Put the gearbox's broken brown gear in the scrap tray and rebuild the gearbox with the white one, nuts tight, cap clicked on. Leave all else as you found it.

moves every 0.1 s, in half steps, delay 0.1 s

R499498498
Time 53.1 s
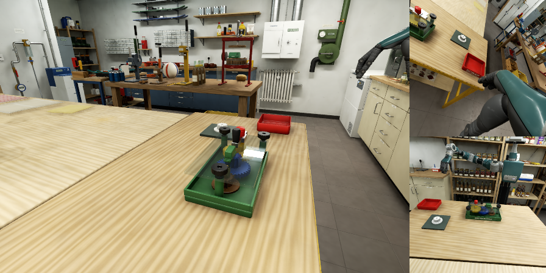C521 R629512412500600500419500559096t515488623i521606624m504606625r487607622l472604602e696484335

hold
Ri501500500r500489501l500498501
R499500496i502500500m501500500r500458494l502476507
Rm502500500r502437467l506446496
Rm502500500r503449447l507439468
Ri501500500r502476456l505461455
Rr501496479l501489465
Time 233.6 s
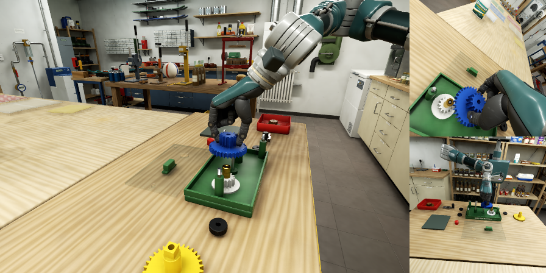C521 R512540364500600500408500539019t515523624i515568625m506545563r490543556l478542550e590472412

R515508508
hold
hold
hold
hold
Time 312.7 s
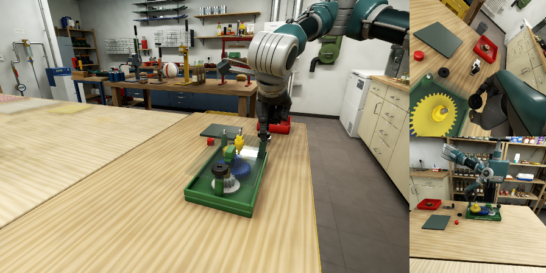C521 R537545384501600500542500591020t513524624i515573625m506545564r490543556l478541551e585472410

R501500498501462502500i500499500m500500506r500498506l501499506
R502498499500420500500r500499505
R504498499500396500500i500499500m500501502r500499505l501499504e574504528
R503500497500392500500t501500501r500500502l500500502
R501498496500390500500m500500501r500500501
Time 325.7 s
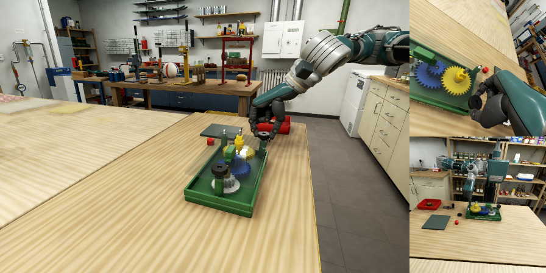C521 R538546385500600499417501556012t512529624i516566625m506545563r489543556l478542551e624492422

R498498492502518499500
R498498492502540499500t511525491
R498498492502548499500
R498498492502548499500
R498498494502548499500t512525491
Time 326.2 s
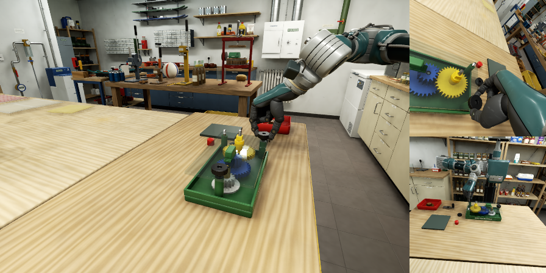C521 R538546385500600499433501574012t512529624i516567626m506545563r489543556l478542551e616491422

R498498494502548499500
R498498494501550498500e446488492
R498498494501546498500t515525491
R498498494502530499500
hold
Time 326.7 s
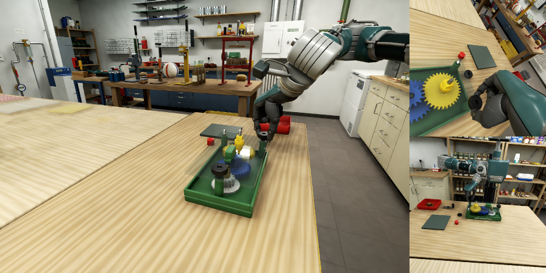C521 R537546385500600499471501596011t510530624i517567626m506545563r489543556l478542551e601489420

Rt517525491
hold
Rt514519494i501482494
Rt505506499i500494499
R498496494t500499500i500501500
Ri500501500
Rt501498500i500501500
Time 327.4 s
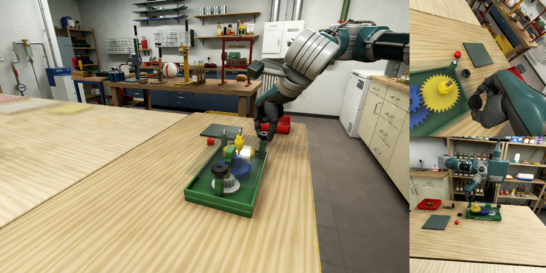C521 R537545384500600499476501597013t509529624i518569626m506545563r489543556l478542551e600489419

Rt501498500i500501500
Rt502492500i500505500m500499502r500499501l500499501
Rt503490500i498508499m500499505r500499502l500500503
Rt504492500i498506499m500498507r500500505l500499504
Ri498501500m500499507r500499504l501497504
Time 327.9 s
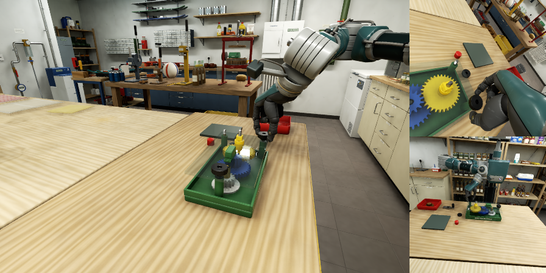C521 R537545384500600500476500597023t511522624i517575626m506544565r490542557l478541552e599489419

R501496498t502499501i499499500m500500506r500499507l501498505
R500480500500498500500
R497464505500492500500r500499504e519478501
R483466529500468500500t501500500m500500501r500500502l501500501e549482505
R467480553500444500500l501500501
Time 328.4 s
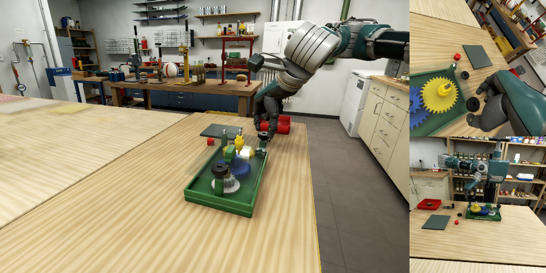C521 R537541385500600500474500597027t514518625i515576625m506544573r490540565l478539559e601486419

R460502567500424500500
R459520569501412502500
R463534562501408502500
R469542552501410502500
R477544537501416504500
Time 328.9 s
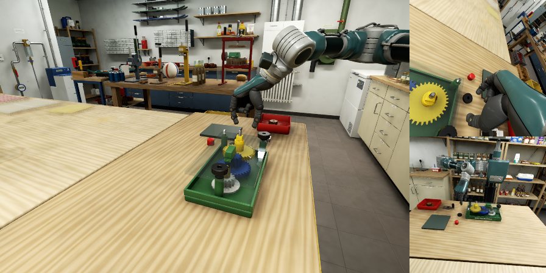C521 R527543402502600499418502557027t515518624i515576625m506543574r490541566l479539559e622492422

R486542525501420504500e524512498
R492538515501430504500e510508499
R494534510501446504500e500506500
R497526503501462502500
R499512498
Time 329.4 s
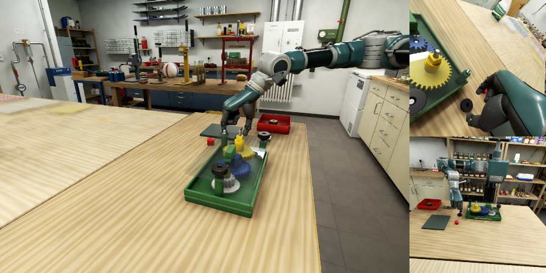C521 R523555409501600500400501493027t515518624i515576625m506543574r490541566l479539559e627495422

hold
hold
hold
R501518496
R501536496t500503500i500497500
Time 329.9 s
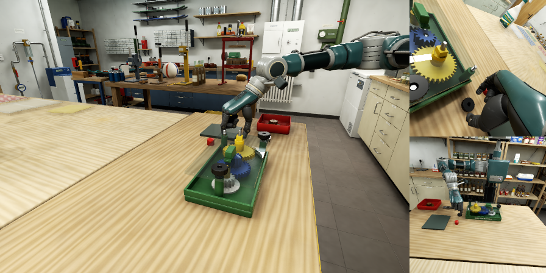C521 R522556409500600500401500485027t515518624i515576625m506543574r490541566l479539559e627496422

R501538496t500505500i500495500
R501528496t500505500
R501514496t500505500i500495500
Rt500504500i500495500
Rt500505500i500495500
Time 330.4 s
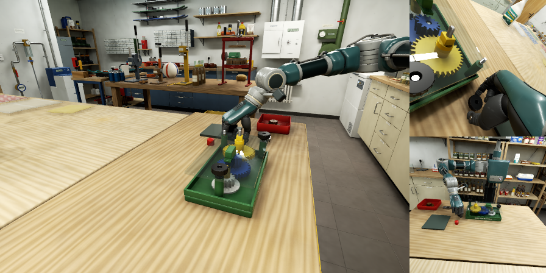C521 R522564409500600500401500485020t515522625i515572625m506543574r490541566l479539559e625497422

R501500498t500505500i500495500
Rt500505500i500495500
Rt500501500i500497500
Rt501506498i501493498
Rt501512496i501488496m500500497r500500497l500500498
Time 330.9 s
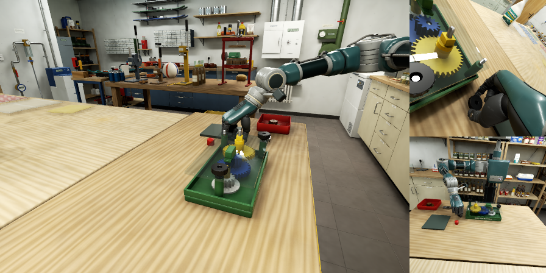C521 R522564408500600500401500485014t515526625i515568626m506543574r490541566l479539559e625497422

R501498498500498500500t501517495i502484495l501500497
R501484498500494500500m500500497r500500497
R501468498500484500500t501515496m500500497r500500497l501501497
R501458498500460500500t502515496m500500497
R499456496499438498500m500500497r500500497l500500498
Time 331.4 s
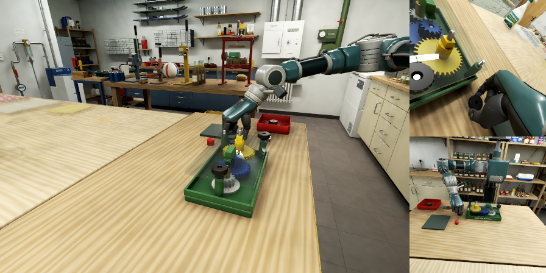C521 R523561409500600500402500479012t515528624i515566625m506544570r490540562l479539556e626497422

R496452493500420500500m500500497r500501497l500500498
R495448491500406500500e435490499
R494446487500400500500m500500497r500501497l500501498e422488496
R489444484501400502500e404486491
R488450478500400500500e396484483
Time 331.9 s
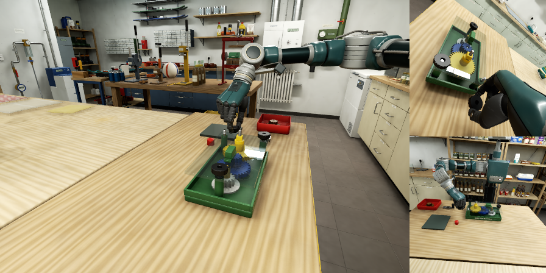C521 R522548407500600500443500418012t515528624i515566625m506544566r490541558l479540553e613495422

R485454475502400499500m500501498r500501498l500501499e389484474
R480462472502400499500e387486465
R479472468502400499500e387484456
R479486470501404498500
R482496472502408499500e412484451
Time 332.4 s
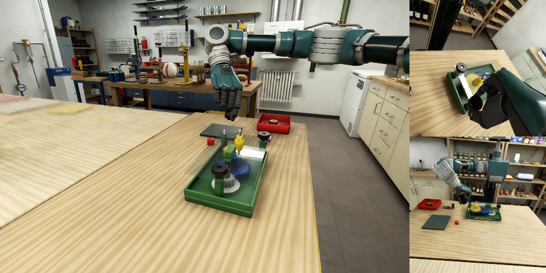C521 R517537401499600499533500406013t515528624i515566625m506545563r490542556l478541551e585491414

R485506475502406499500e428456447
R490512480504404499500e439436444
R494516487502414499500e454448452
R498516494500436500500e474476472
R499512498500460500500
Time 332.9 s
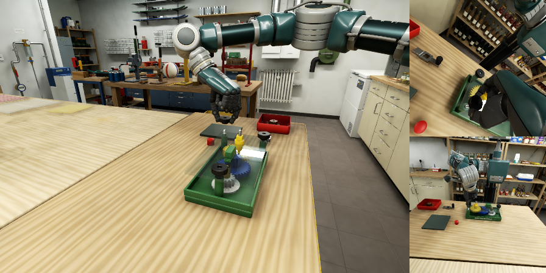C521 R513539396500600500593500463013t515528624i515566625m506545563r490542556l478541551e567480401

hold
hold
hold
R501502496
R501506496
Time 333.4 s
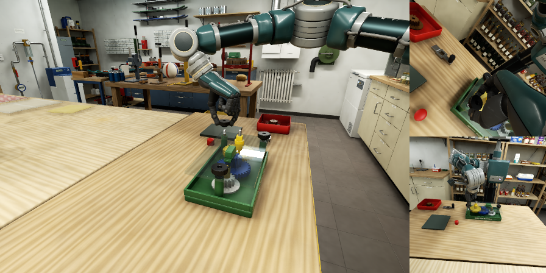C521 R512540396500600500598500480013t515528624i515566625m506545563r490542556l478541551e566479400

R501510498
R503510497
R503510497
R501510498
R501510498
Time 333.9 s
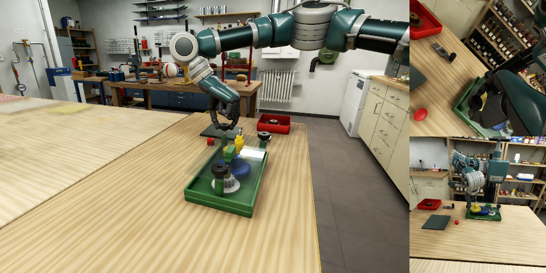C521 R513543396500600500598500480013t515528624i515566625m506545563r490542556l478541551e566480400

R501510498
hold
hold
R501500498501548502500
R501500496501598502500t502518495i503482494r500501500e525514524
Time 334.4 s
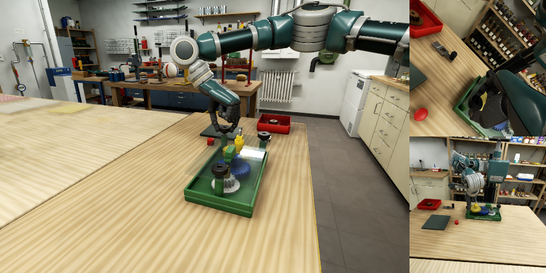C521 R513545395500600500597500476012t515528624i515566625m506545563r490542556l478541551e565481400

R501500498500616500500i503481494
R501498496500618500500t502519494e557504542
R501498496498618501500
R501498496498618501500
R501498496501618502500
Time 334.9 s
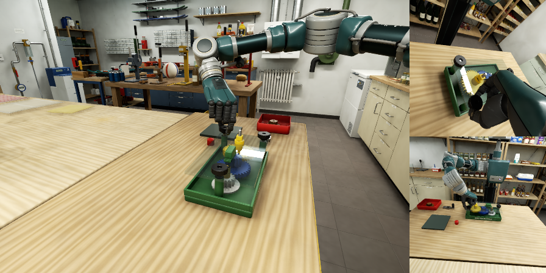C521 R513545396500600500524500403012t515528624i516566625m506545563r490543556l478541551e579483410

R501498496501618502500
R501498496500614500500
R499498496500610500500e583482515
R499496496501596502500
R499496496499580502500e545466498
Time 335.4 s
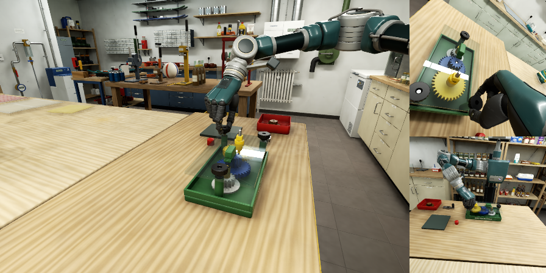C521 R513545395501600501427501431012t514528624i516566625m506545563r490543556l478541551e605482419

R499496496499574502500
R499496496500570500500
R499496496500564500500e506466490
R499496496500562500500t504520494e499490496
R499496496500562500500e497510503
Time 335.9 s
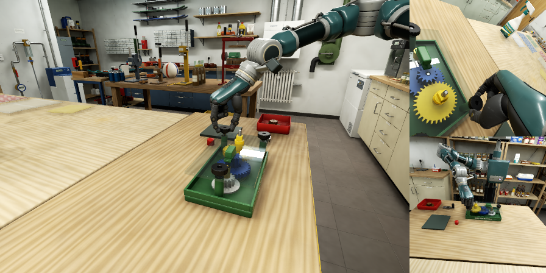C521 R513545395500600500401500489012t513528624i516565625m506545563r490543556l478541551e612471417

R499496496500568500500e489524507
R499496496502580499500e474538509
R498496499502588499500t506520494e456542506
R498496499500600500500e430526494
R499496498499614498500
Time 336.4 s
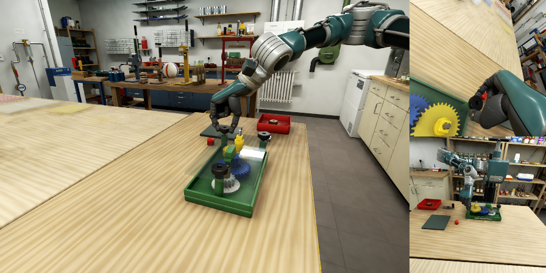C521 R512545395500600499418500557012t514528624i516565625m506545563r490543556l478541551e607478418

R499496498499620498500
R499496498501620498500e394480454
R499496498501620498500e399484449
R499496498501620498500
R499496498499620498500e425494452
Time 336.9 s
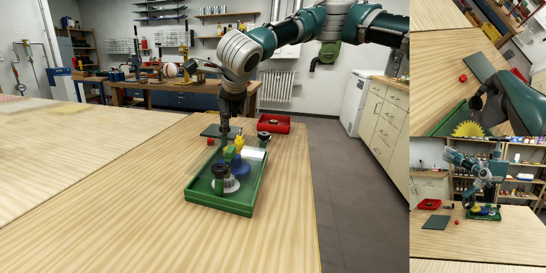C521 R512545396499600499514501599012t514528624i515565625m506545563r490543556l478541551e582475409

R501496496499614498500t505516496i502486496e435488451
R499494496499580498500t502506499i501494499
R499494496499540498500t500499500i500500499
R501496496499516498500t500498500i500500499
Rt500498500i500501500
